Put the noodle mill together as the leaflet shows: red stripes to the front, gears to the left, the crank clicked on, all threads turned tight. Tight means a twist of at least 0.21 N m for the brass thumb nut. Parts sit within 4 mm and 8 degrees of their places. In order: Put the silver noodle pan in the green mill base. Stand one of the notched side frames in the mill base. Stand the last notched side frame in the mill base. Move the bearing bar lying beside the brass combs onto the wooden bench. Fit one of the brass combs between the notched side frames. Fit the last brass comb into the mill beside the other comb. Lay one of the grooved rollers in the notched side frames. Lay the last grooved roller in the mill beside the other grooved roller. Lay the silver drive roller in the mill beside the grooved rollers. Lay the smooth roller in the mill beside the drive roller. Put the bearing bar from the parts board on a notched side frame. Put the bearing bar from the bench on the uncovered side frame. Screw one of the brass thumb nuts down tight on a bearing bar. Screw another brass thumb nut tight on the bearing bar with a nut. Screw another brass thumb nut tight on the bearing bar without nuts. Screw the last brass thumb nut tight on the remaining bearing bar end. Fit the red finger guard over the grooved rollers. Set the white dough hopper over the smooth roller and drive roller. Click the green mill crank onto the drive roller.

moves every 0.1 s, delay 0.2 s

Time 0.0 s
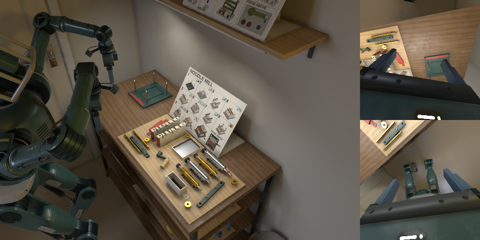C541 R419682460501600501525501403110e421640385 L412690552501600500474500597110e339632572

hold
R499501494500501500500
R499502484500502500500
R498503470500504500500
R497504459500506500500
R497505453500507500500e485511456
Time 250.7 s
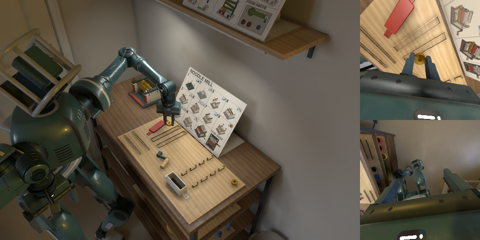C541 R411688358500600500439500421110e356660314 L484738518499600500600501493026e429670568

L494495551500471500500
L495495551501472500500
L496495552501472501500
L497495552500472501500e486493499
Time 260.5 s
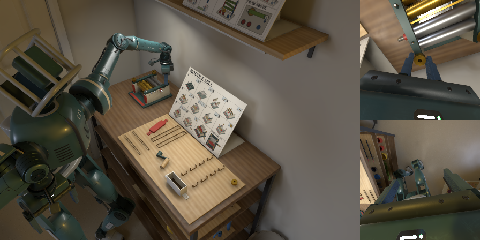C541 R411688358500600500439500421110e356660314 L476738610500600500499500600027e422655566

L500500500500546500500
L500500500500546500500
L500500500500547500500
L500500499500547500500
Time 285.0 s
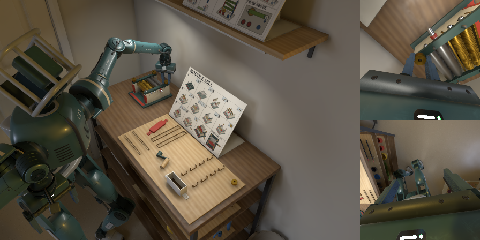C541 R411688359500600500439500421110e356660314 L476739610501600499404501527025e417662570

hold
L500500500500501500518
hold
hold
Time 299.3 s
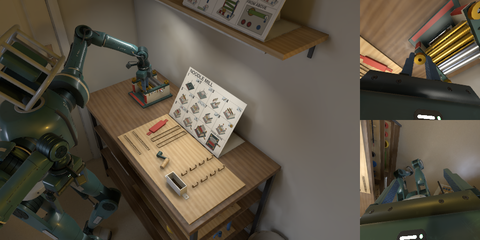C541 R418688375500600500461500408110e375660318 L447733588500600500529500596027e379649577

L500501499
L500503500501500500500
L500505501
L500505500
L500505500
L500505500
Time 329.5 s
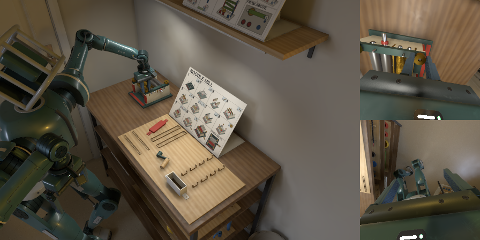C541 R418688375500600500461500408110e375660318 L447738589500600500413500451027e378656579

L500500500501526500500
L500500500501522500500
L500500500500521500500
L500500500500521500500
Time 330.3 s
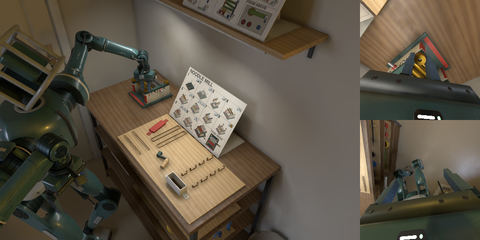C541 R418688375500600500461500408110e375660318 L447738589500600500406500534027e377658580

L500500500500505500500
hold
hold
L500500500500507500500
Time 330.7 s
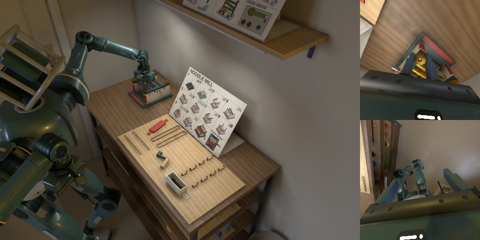C541 R418688375500600500461500408110e375660318 L447738589500600500410500543027e377658580

L500500500500512500500
L500500500500509500500
L500500500500504500500
hold
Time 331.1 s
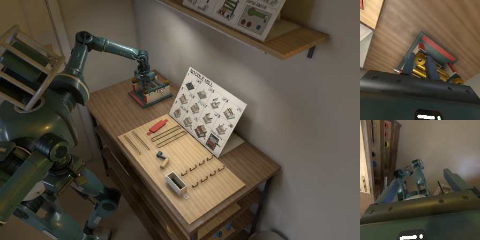C541 R418688375500600500461500408110e375660318 L447738589500600500414500552027e377658580

hold
Le499503501
Le497511503
Le495516504
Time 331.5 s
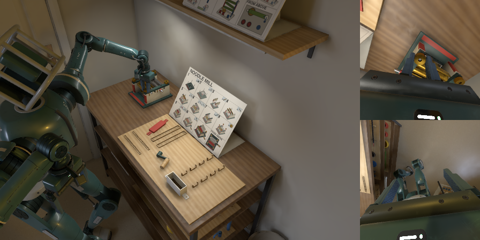C541 R418688375500600500461500408110e375660318 L447738589500600500415500553027e377658580

Le496516504
Le496514503
L500499500e497515503
Le496513502
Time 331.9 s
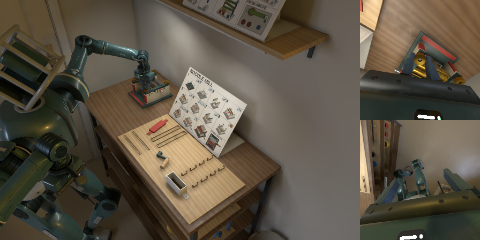C541 R418688375500600500461500408110e375660318 L447738589500600500415500553027e375664582

Le499513502
hold
Le499510501
Le497513501
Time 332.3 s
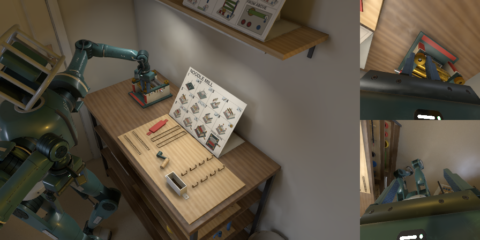C541 R418688375500600500461500408110e375660318 L447738589500600500415500553027e374670583

Le498512501
L501499500e498510501
Le500510501
Le499511501
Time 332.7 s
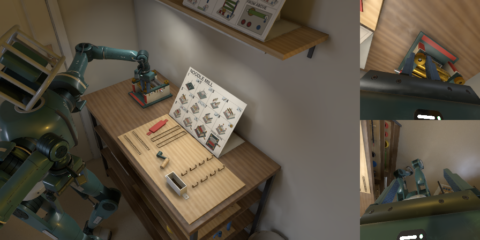C541 R418688375500600500461500408110e375660318 L447738589500600500415500553027e373676583

Le499511501
hold
hold
hold
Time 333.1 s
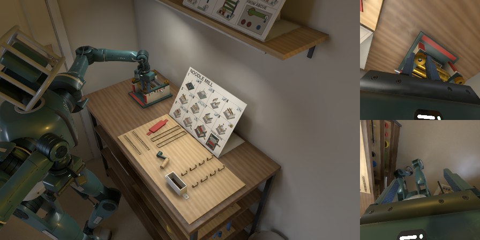C541 R418688375500600500461500408110e375661319 L447739589500600500415500553027e373680583

L501499500501501500517
hold
L500500500
hold
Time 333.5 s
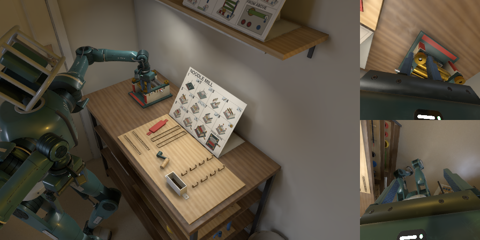C541 R418688375500600500461500408110e376661319 L448738589500600501416499554036e373680583

hold
L499498500
L499495500
L500487499
L501479498499500500500
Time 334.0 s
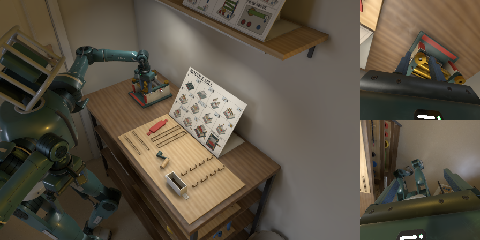C541 R418688375500600500461500408110e376661319 L447738589500600501416499554044e373680583

L506485483499501500500
L512497465500502500500
L515509456500503500500
L516517455500503500500
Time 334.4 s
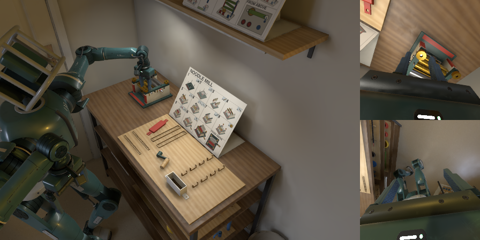C541 R417688375500600500461500408110e376661319 L448731586500600500416500554044e373680583

L516522455500502500500
L515523456500502500500
L515523456499503500500
L515524456499503500500e533503494
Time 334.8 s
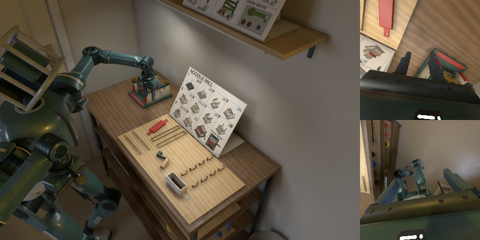C541 R418688375500600500461500408110e376661319 L456738566500600501418499558044e383680583

L515525456500503500500e535503492
Re499499500 L515524457500503500500e536503489
L512519465
L509511477500502499500
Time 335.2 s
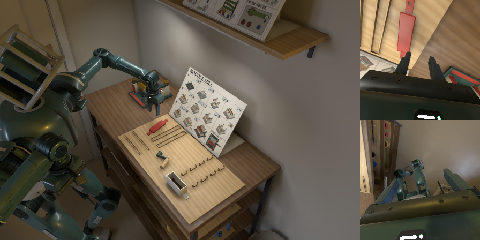C541 R418688375500600500461500408110e375660318 L463750544499600501421499562044e401682579

L504506488
hold
hold
L500500501500500500510
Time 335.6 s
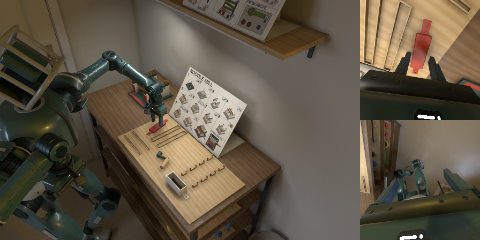C541 R418688375500600500461500408110e375660318 L467755535500600501423499563044e407683577

L500500500
hold
hold
hold
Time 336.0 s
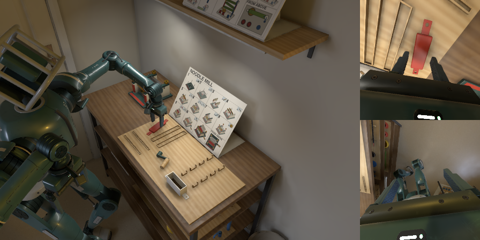C541 R418688375500600500461500408110e375660318 L467755535500600501423499563054e407683577

L500504500
L500508500500499500500
L500511500
L500512500
L499510500
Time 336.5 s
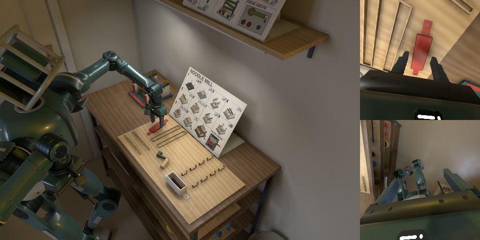C541 R418688375500600500461500408110e375660318 L467756535500600501422499563054e407683577

L500505500
L500502500
hold
hold
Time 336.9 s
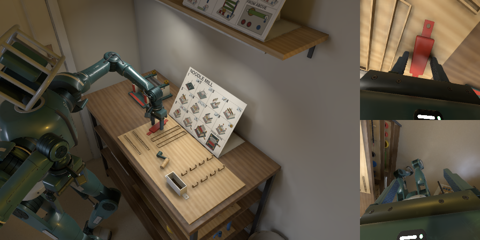C541 R418688375500600500461500408110e375660318 L467760535500600501422499563054e408684576

L500500500500500500460
L500500500500500500460
L500500500500500500460
L500500500500500500460
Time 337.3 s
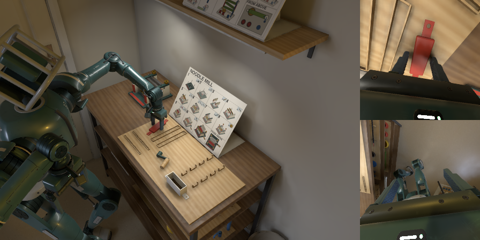C541 R418688375500600500461500408110e375660318 L467761535500600501422499563048e408684576

hold
L500498500
L500495501
L500487501
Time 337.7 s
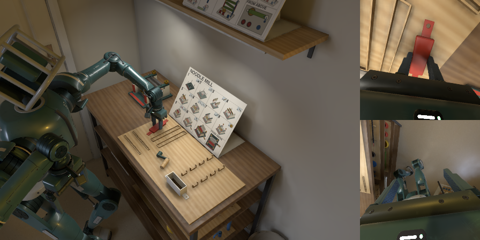C541 R418688375500600500461500408110e375660318 L467761535500600501422499563037e408684576

L500478502500499500500
L496471513500493500500
L492468528500485500500
L489468539500480500500
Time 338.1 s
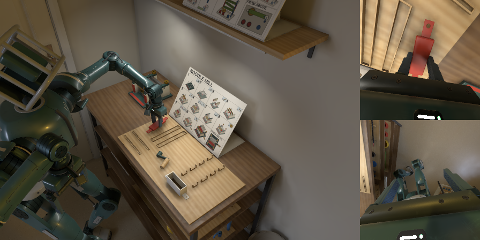C541 R418688375500600500461500408110e375660319 L467755536500600501422499562037e407683577

L488471543500478500500
L488474544500477500500
L488477545500476500500
L487480548500475500500
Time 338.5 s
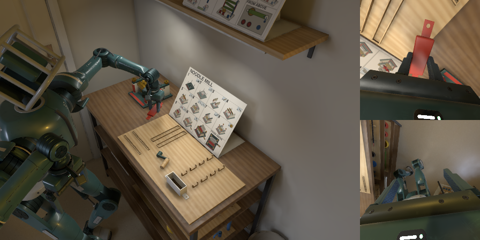C541 R418688375500600500461500408110e375660318 L461740554500600500406500534037e390680582

L486485549500474501500
L485490550500474501500
L486494551500473500500e482502502
L486496551501473500500e485502501
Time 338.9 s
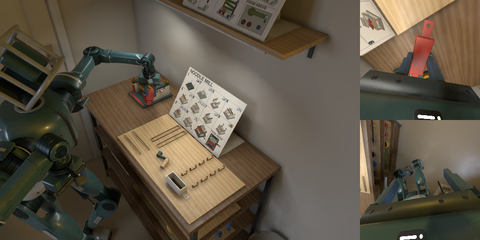C541 R418688375500600500461500408110e375660318 L456732572500600500400500500037e382680583

L486495551501474500500e489501501
L486495550500474500500e493500500
L486498548500475500500e496500500
L491506532501484500500e498500501
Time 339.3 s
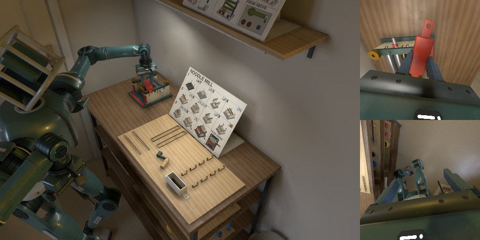C541 R418688375500600500461500408110e375660319 L449730594500600499408500460037e375680583

L497515512501494500500e499500501
L500513502e499500500
Le500500500
L500500499
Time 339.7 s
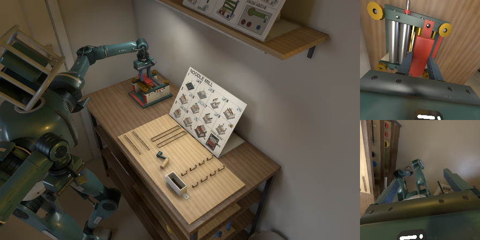C541 R418688375500600500461500408110e375660319 L445733608500600499421500439037e374680583

hold
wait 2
L500501500
L500503499
L500505499
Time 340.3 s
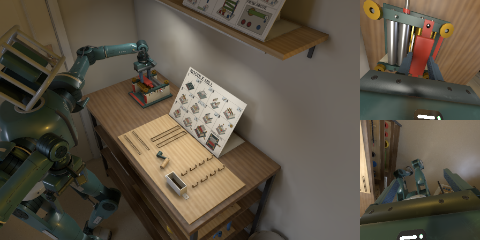C541 R418688375500600500461500408110e375660319 L445734608500600500421500439037e374680583

L500505500
L500505500
L500506500
L500506500
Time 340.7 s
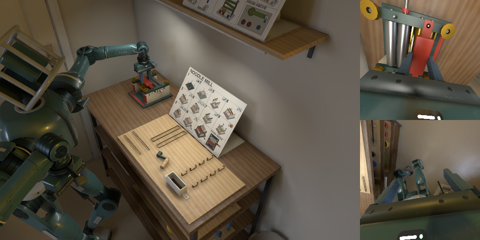C541 R418688375500600500461500408110e375660319 L445736608500600500421500439037e374680583

L500506500
L500505500
hold
L500501500500501499500
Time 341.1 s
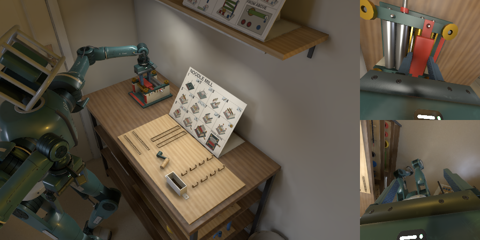C541 R418688375500600500461500408110e375660319 L445739608500600500421500439037e374680583

hold
hold
L500501500500500500517
hold
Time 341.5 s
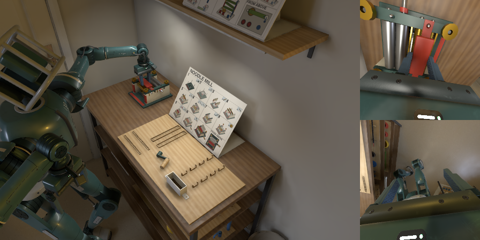C541 R417688375500600500461500408110e375660319 L445739608500600500421500439037e374680583

hold
hold
L500499500
L500496500
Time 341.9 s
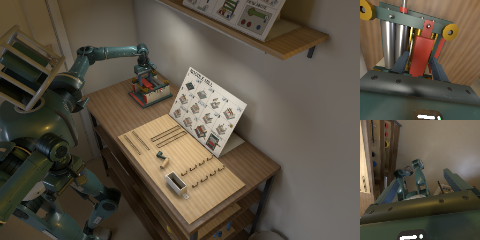C541 R418688375500600500461500408110e375660319 L445739608500600500421500439054e374680583

L500491500
L501483500
L502480493
L507487475
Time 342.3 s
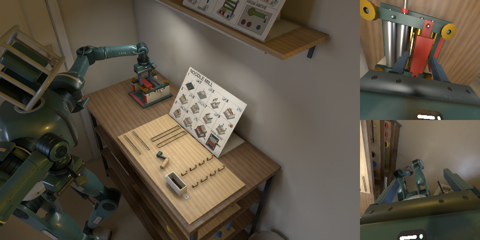C541 R418688375500600500461500408110e375660319 L445736608500600500421500439054e374680583

Re501500500 L512496459e502503500
L514502451
L514503450
L513504449499499500500
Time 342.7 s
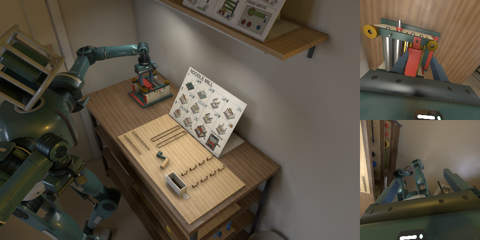C541 R418688375500600500461500408110e375660319 L449731595500600501421501439054e374680583

L514503449
L514504450
L514504450
L514504450
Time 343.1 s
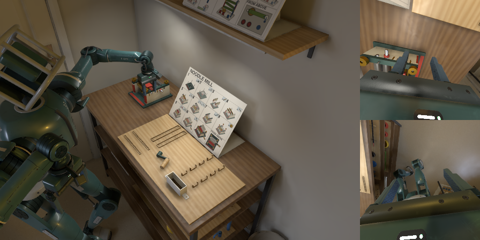C541 R418688375500600500461500408110e375660318 L455733573500600500421501439054e379680583

L514505449
L514505450
L514505450
L514505450e537499488
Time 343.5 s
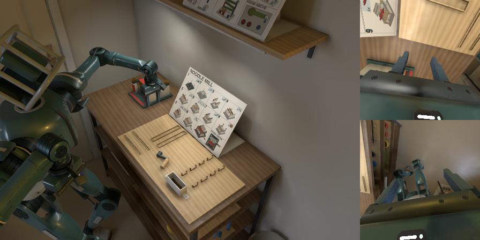C541 R418688375500600500461500408110e375660318 L463735548500600500421501439054e395680581

Re499498500 L514505450e538498485
L514504450e539500482
L514504450e540501479
L514504450e539500475
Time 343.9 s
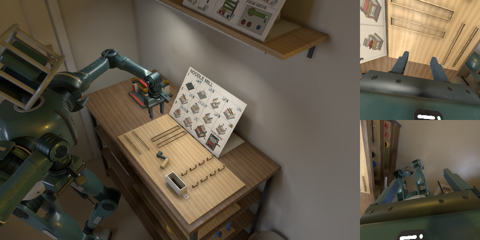C541 R418688375500600500461500408110e375660318 L468737529500600500421501439054e408680577

L514504450499499500500e538500472
L514505450
L514505450
L514505451
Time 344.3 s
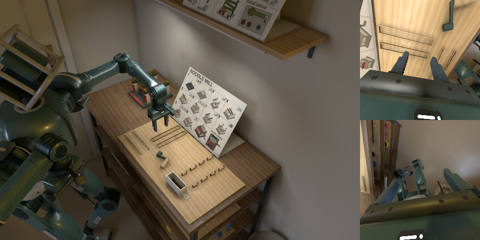C541 R418688375500600500461500408110e375660318 L475739506500600500422500438054e425680566

L514504450
L514504449
L514505450
L514505450
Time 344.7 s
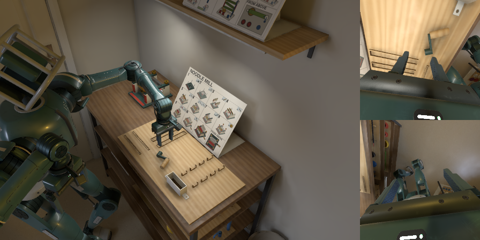C541 R418688375500600500461500408110e375660319 L482741484500600500422500438054e440682550

L514504451
L514504451
L514505450
L514505450
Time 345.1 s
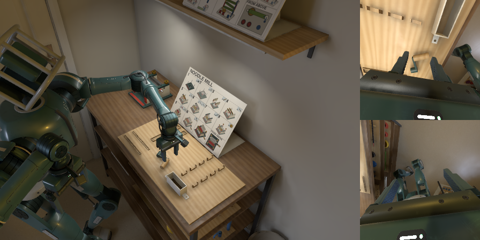C541 R418688375500600500461500408110e375660319 L489743459500600500422500438054e451684524

L513505454500499500500
L510505467
L507505481500500499500
L504503493
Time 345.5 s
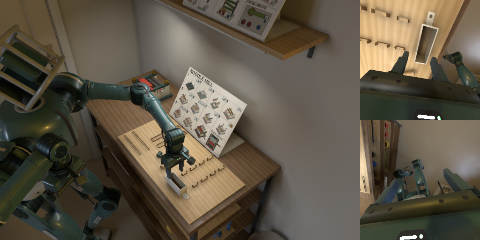C541 R418688375500600500461500408110e375660319 L494745441499600500422500437054e453685506

hold
hold
L500504500
L500508500
L500513500
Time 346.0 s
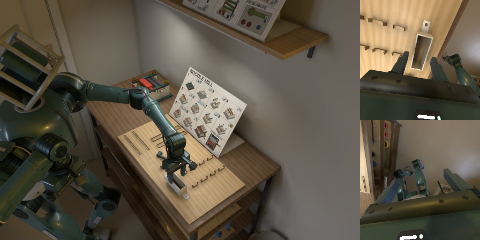C541 R418688375500600500461500408110e375660318 L495746438500600500422500437054e453686500

L500516500
L500515500
L500512500
L500508500
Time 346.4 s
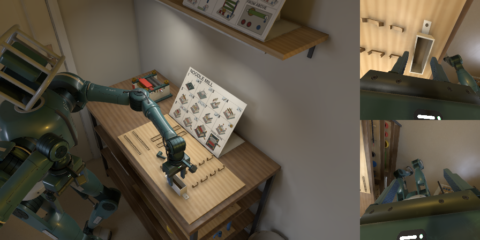C541 R418688375500600500461500408110e375660318 L495752438500600500422500437054e453689499

L500504500
hold
hold
hold
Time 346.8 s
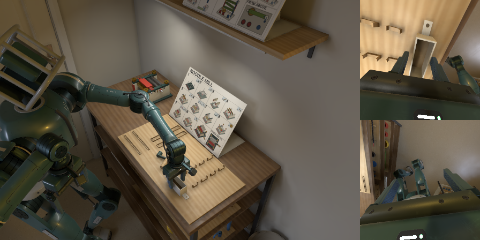C541 R418688375500600500461500408110e375660318 L495755438500600500422500437054e453691499

L501500500500500499460
L501500500500500499460
L500500500500500500460
L500500500500500500460
L500500500500500500490
